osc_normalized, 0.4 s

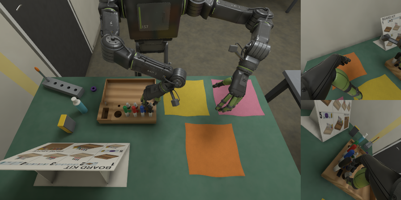R 482 -33 94, -3 -6 -100, 1 -100 6, 18, tips 15 30 124, 23 63 125, 7 64 126, -10 40 62, -22 40 56. L 522 258 203, -5 -46 -89, -99 11 0, 96, tips 15 12 123, 21 -106 124, 4 -106 125, -13 -107 122, -28 -104 102. Base. Camera 858 -33 760, -51 0 -86, 4 100 -2

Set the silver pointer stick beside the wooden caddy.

[0.002, 0.003, 0.012, 0.000, 0.000, 0.000, 0.62, 0.000, 0.000, 0.000, 0.000, 0.000, 0.000, 0.000, 0.000, 0.000, 0.001, -0.002, 0.021, 0.001, 0.005, 0.006, 0.000, 0.000, 0.000, 0.000, 0.000, 0.000, -1.00, 0.000, 0.000, 0.000, 0.000, 0.000, 0.000, 0.000, 0.000, 0.000, 0.000, 0.000, 0.000, 0.000, 0.000, 0.000, 0.000, 0.000, 0.000]
